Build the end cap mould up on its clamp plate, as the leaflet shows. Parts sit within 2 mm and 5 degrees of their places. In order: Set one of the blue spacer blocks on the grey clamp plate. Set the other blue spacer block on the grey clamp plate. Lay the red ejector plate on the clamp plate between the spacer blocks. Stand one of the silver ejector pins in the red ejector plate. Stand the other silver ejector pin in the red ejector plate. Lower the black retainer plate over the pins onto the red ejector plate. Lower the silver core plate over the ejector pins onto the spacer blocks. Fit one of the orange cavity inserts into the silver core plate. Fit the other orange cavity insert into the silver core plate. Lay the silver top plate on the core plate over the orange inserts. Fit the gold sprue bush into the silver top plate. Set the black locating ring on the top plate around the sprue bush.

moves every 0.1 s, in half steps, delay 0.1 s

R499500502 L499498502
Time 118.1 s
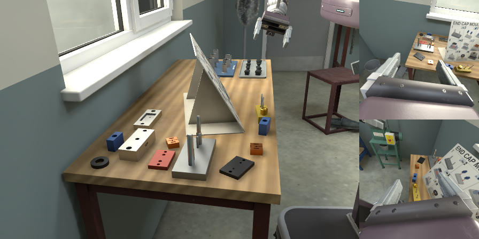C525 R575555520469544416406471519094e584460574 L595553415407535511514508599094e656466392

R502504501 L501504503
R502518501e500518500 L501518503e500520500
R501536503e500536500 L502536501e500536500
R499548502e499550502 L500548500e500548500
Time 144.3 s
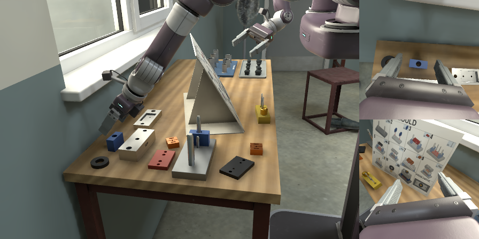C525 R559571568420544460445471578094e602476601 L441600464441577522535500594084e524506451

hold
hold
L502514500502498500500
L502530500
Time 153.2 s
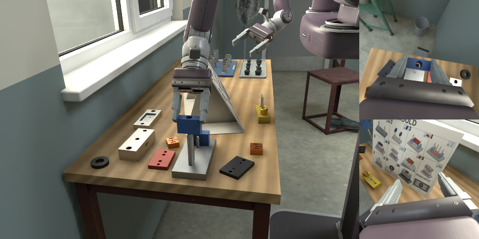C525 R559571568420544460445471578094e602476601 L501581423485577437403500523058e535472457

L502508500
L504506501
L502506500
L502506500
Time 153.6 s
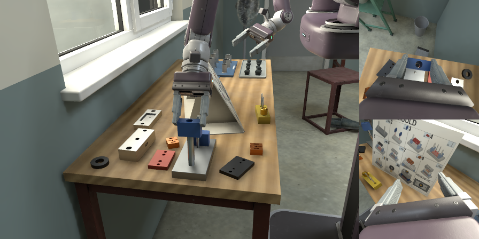C525 R559571568420544460445471578094e602476601 L501584423485577438403500524058e534474457

hold
hold
hold
L504510501
L504526501
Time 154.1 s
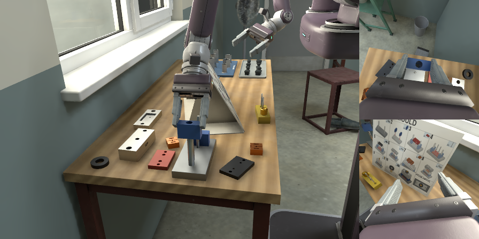C525 R559571568420544460445471578094e602476601 L500585423485577438403500524058e533475457

L502540500
L502542500
L502534500500500500500
L504524501
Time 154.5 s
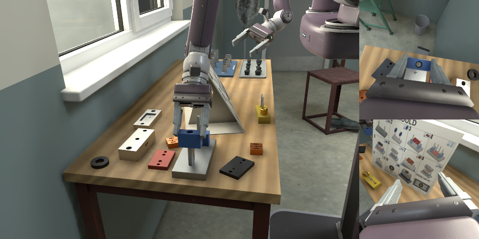C525 R559571568420544460445471578094e602476601 L501592423485577437403501524058e531482458

L502516500
L502514500
L502518500
L504524501
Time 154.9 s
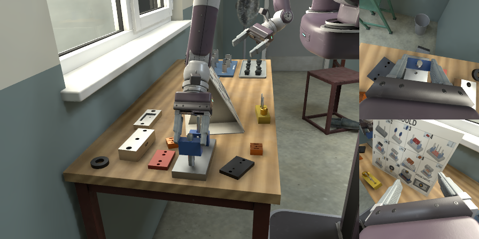C525 R559571568420544460445471578094e602476601 L501597423485576437403501524058e530487458

L504530501
L502532500
L502524500
L502514500
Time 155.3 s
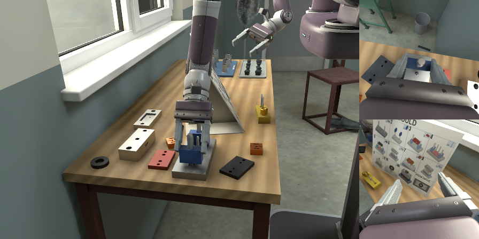C525 R559571568420544460445471578094e602476601 L501604423485576437403501524058e528493458

L502504500
L504502501
hold
hold
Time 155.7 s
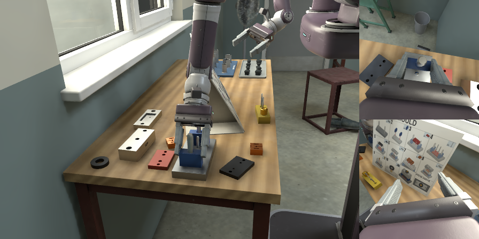C525 R559570568420544460445471578094e602476601 L501606423485576437403500524058e528495458

L502504500500500498514
hold
hold
hold
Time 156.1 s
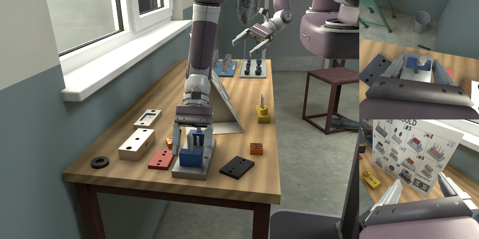C525 R559571568420544460445471578094e602476601 L501606423485577437403501524072e528495458

L504486499
L504466499
L502450498
L502440498
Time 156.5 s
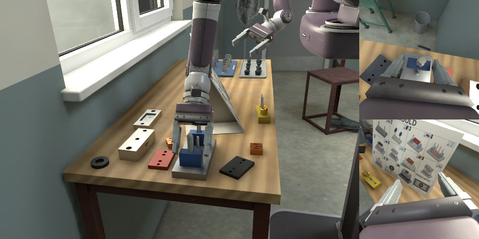C525 R559571568420544460445471578094e602476601 L501603423485577437403501524072e528492458

L502438498
L502438498
L491444507506498499500
L474456522515498496500
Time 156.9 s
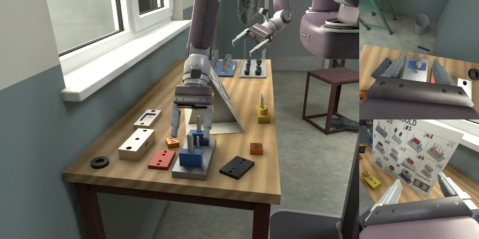C525 R559571568420544460445471578094e602476601 L501591423485577438403501524072e532481458

L455478541530500491497
L436506557543500487500
L428538559555500486500
L436566549559500487500
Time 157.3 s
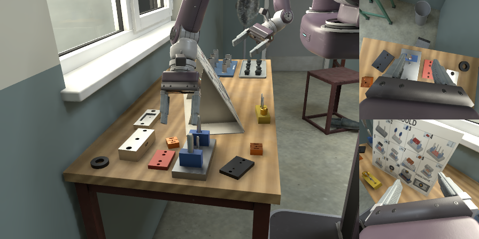C525 R559571568420544460445471578094e602476601 L492586431490588453403502523069e532475456

L448582532556502489500
L467584515548502491500
L483574505537500496500
L494560499525500498500
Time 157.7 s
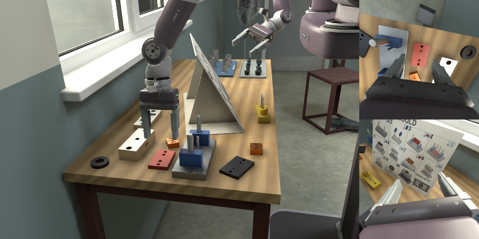C525 R558571568420544460445471578094e602476601 L481601438499599488403502524069e526491447

L500542498514500498500
L502522498
hold
hold
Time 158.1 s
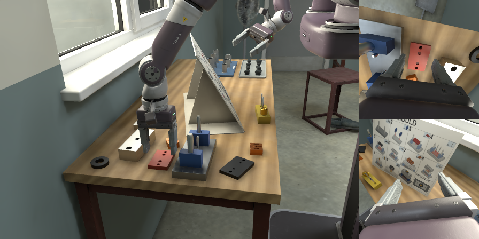C525 R559571568420544460445471578094e602476601 L480611438501600500403501524069e525501443

hold
L505510497
L505522497500500502500
L505528497
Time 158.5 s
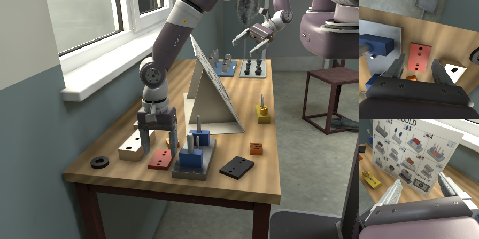C525 R559571568420544460445471578094e602476601 L480612438501600500403501524069e525501443

L502524498
L502522498
L502518500
hold
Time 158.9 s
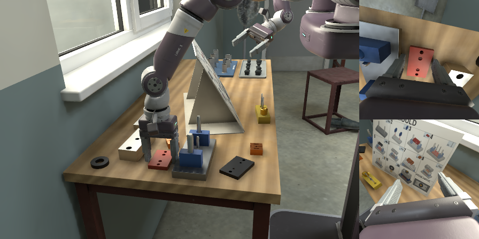C525 R559571568420544460445471578094e602476601 L480617437500600500403500524069e525506442

L502502500
hold
L502498498500500500460
L502498498500500500460
L502498500500500500460
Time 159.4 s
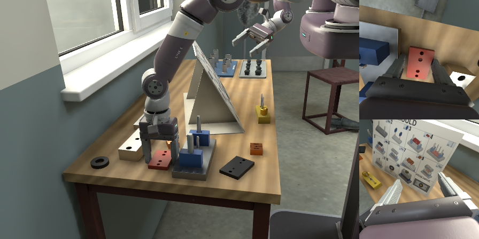C525 R559571568420544460445471578094e602476601 L480619437500600500403500524069e525508442

L502498500500500500490
L502490500500500500490
L502476500500500500490
L500462500
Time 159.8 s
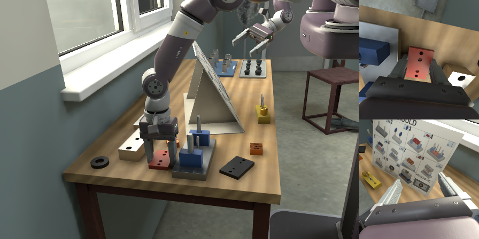C525 R559571568420544460445471578094e602476601 L481618437500600500403500524056e525507442

L500454500
L502460500
L502476500
hold
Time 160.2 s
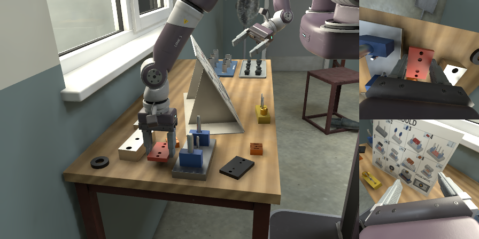C525 R559570568420544460445471578094e602476601 L480611437500600500403500524056e525500443

hold
hold
L510468504
L519440509
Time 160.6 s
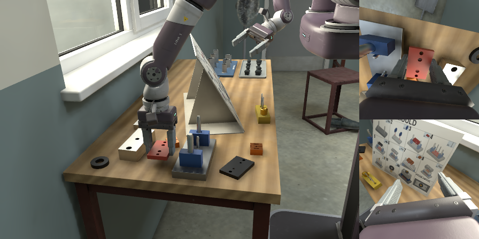C525 R558571568420544460445471578094e602476601 L480611437500600500403500524056e525500443

L529414511
L541406507
L555404499
L568418491
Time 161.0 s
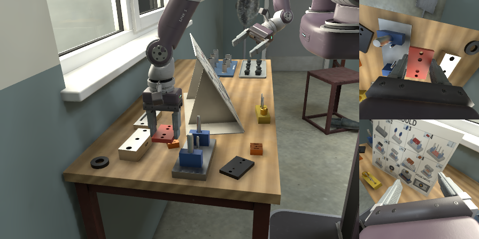C525 R558571568420544460445471578094e602476601 L484599439499600500403500524056e529483444

L581448489
L581480489
L560516491
L531538495
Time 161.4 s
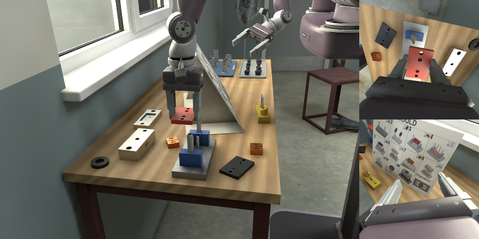C525 R559570568420544460445471578094e602476601 L500585437499600500403499524056e536468442

L512548498
L504546501
L502544500
L504540501
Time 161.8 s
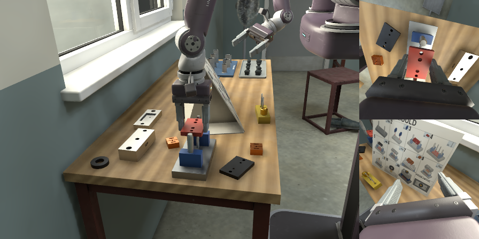C525 R558571568420544460445471578094e602476601 L504595437500600500403500524056e534474441

L504522499
hold
hold
hold
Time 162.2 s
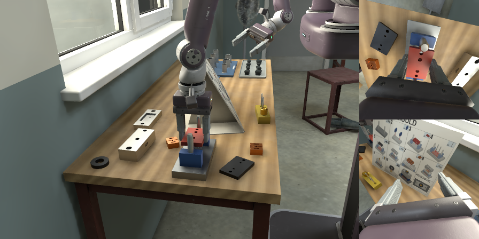C525 R559571568420544460445471578094e602476601 L504601437500600500403500524056e532479441

hold
L502500500
L504504501
L504508501
L502508498
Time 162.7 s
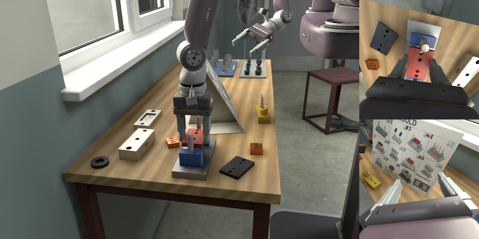C525 R559571568420544460445471578094e602476601 L504602437500600500403500524056e531480441

L502508498
L502508500
L502504500
hold
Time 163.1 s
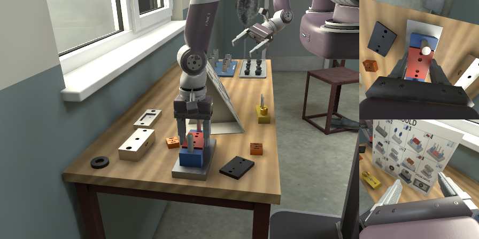C525 R559571568420544460445471578094e602476601 L504604437500600500403500524056e531482441

hold
hold
L502508500
L502522500498500498500
L502530500
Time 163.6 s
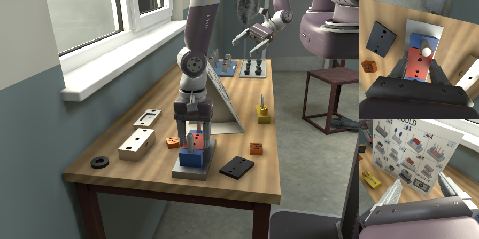C525 R559571568420544460445471578094e602476601 L504606437500600500403500524056e530483440

L502530500500500500500
L502522498
L504514499
hold
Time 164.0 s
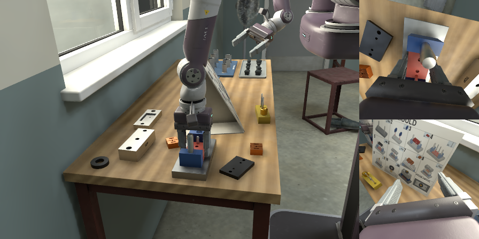C525 R558571568420544460445471578094e602476601 L504613437501600500403501524056e528490440

hold
L502500500
hold
L502502500500500500514
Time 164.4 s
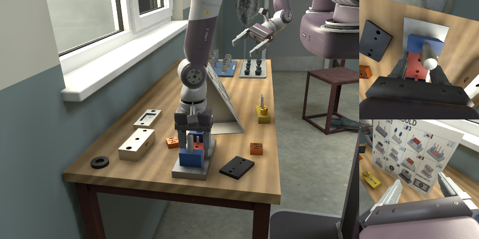C525 R559571568420544460445471578094e602476601 L504613437500600500403500524056e528490440

hold
hold
hold
L502496498
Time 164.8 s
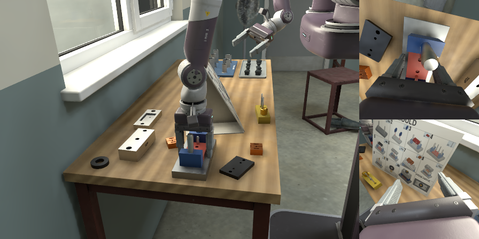C525 R559571568420544460445471578094e602476601 L504613437500600500403500524070e528490440

L502478498
L502456498
L502440500
L502438500
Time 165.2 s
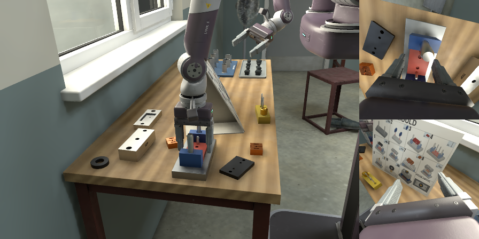C525 R559571568420544460445471578094e602476601 L504608437500600500403500524070e529486440

L502436500
L502434500
L504434501
L510436504500500500461
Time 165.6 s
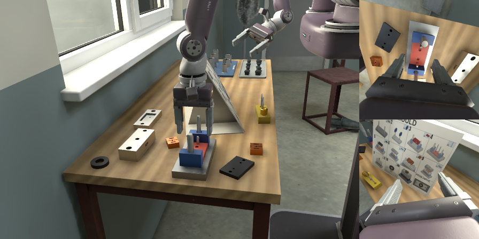C525 R559571568420544460445471578094e602476601 L504594437500600500403500524070e533475441

L531444519498498500500
L557456537496496499500
L577468553492494501500
L589478563492492501500
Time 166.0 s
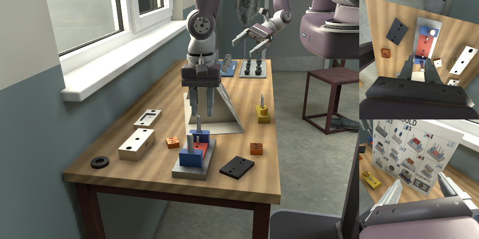C525 R559571568420544460445471578094e602476601 L510585441500600498403500523031e539464445

L591486565492492501500e529470561
L589492565492492501500e530476564
L581496561494492501500
L579500561494492501500
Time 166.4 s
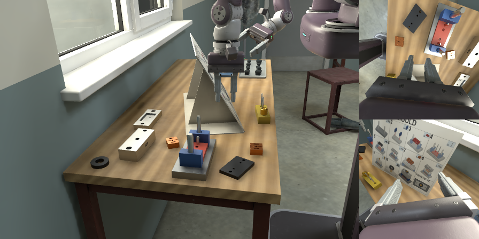C525 R559571568420544460445471578094e602476601 L528581454498600491402500518031e546456457

L577502563494494501500
L576506567496494499500
L571510574
L566514579500496498500
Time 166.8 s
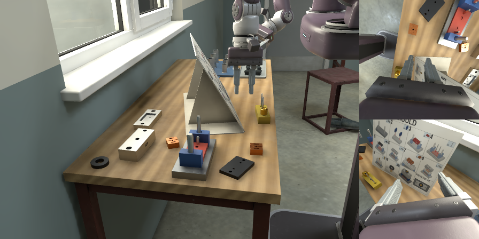C525 R559571568420544460445471578094e602476601 L544581469498599486401499512031e558456470

L560520580
L554524581500500498500
L548526581
L544526582
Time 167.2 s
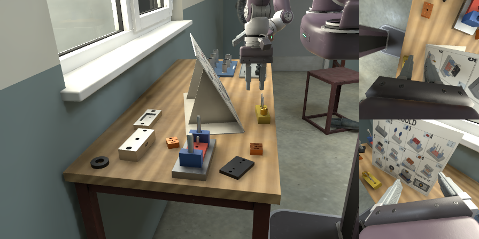C525 R559571568420544460445471578094e602476601 L556585486498599485401500512031e566459484

L540526581
L538524581
L536522579
L533520574
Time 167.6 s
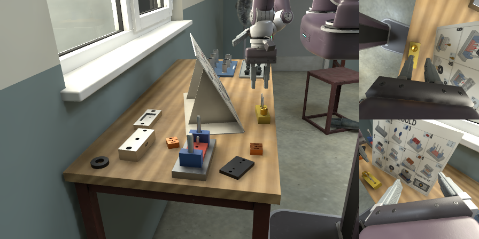C525 R559571569420544460445471578094e602476601 L563590503498599484401500512031e571464499

L528518565
L522514550
L514508528
hold
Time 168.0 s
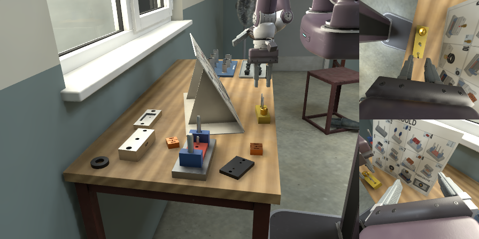C525 R559571569420544460445471578094e602476601 L568593515498599485401500512031e576468508

L502500500
hold
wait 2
L501500496
hold
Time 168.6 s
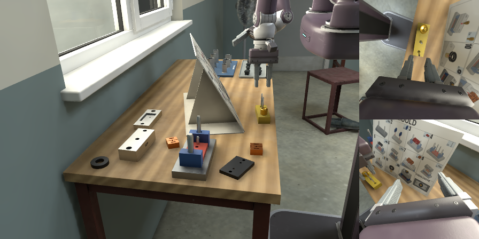C525 R559571568420544460445471578094e602476601 L569593516498599485401500512031e577469509

hold
hold
L500514498
L500530498
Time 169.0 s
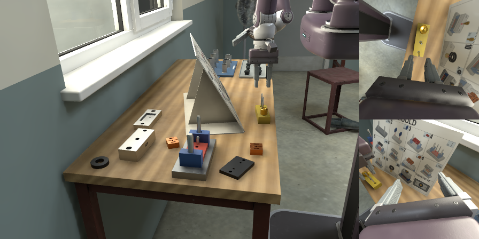C525 R559571568420544460445471578094e602476601 L569593516499599485401500512031e577469509

L501536496
L500532498502500500500
L500528498
L502524498
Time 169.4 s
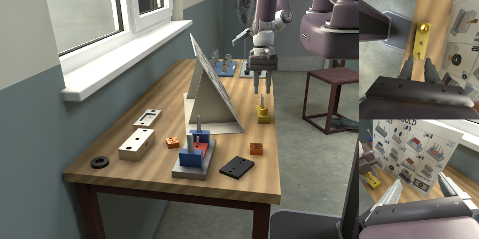C525 R559571569420544460445471578094e602476601 L568599516499599485401500512031e575475511

L502514498
hold
L500498498
L501498496500500500469
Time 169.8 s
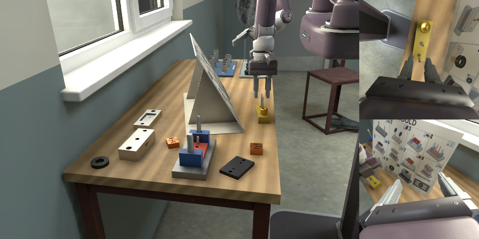C525 R559571569420544460445471578094e602476601 L569604516499599486401500512031e575478512

hold
hold
hold
L502496498
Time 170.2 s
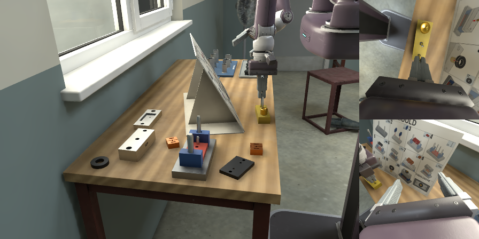C525 R559571568420544460445471578094e602476601 L568604516499599486401500512003e575478512

L502486500
L500474498
L500468498
L503466496
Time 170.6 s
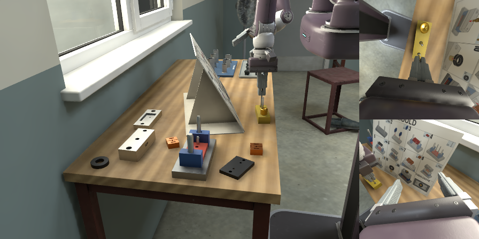C525 R559571569420544460445471578094e602476601 L568601516499599486401500512003e575476512

L503464496
L500466498
L500480498
hold
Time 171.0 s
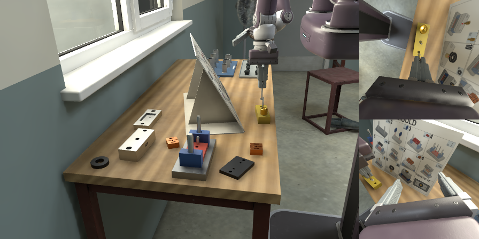C525 R559571568420544460445471578094e602476601 L568593516498599486401500512003e576469509

hold
L478486484
L456470469
L440462446
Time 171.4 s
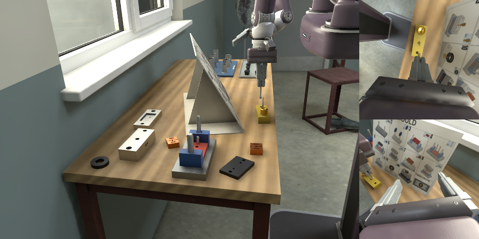C525 R559571569420544460445471578094e602476601 L566592514499599486401500512003e576468508

L432462429500504502500
L435466415500514502500
L440470403500524502500
L446472396500532500500
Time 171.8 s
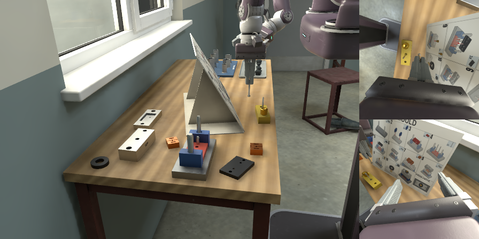C525 R559571568420544460445471578094e602476601 L553585500498599487402500518003e567461496

L448474393500536500500
L450476391500538502500
L449478391498538502500
L444482394495534503500
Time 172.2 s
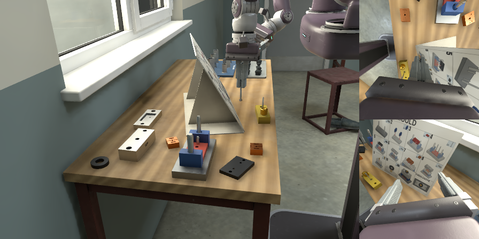C525 R559571569420544460445471578094e602476601 L542580478495599490409500542003e560455479

L439486397495526503500
L428492408496514501500
L418502414498506502500
L411514423
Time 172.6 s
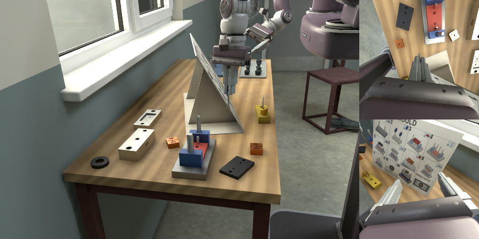C525 R559570568420544460445471578094e602476601 L529578459494599489417501555003e553454463

L407520433
L413530446
L426538458
L451546474
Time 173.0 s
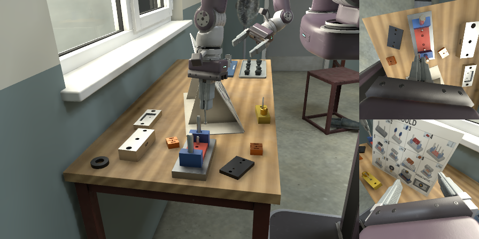C525 R559571568420544460445471578094e602476601 L511584446493599489417500555003e541460453

L476552488
L492552497
L500546500
L502526500500500500500
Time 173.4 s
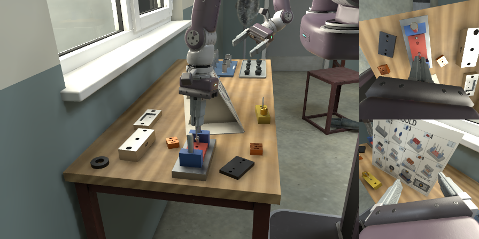C525 R559571568420544460445471578094e602476601 L507595443493599489417500555003e534471450

L500508500
hold
hold
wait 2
L502502500
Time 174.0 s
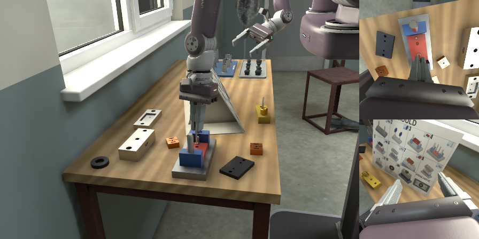C525 R559571568420544460445471578094e602476601 L506597444493599489417500555003e533474450

L502506500
L502510498
L502512498
L502512498
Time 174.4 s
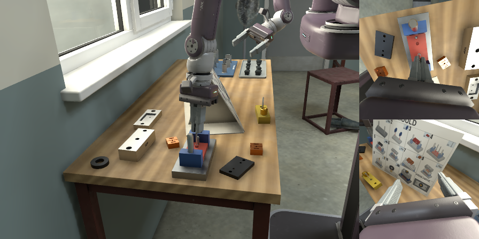C525 R559571568420544460445471578094e602476601 L507599444493599489417500555003e533475451

L502512500
hold
hold
hold
